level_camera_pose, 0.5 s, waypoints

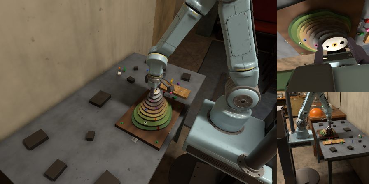R 96 518 616, 0 100 2, 53 -1 85, 57. Base. Camera 1445, 3 64 77, 100 -5 0
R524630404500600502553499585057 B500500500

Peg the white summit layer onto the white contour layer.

R524631404500600502553499584047
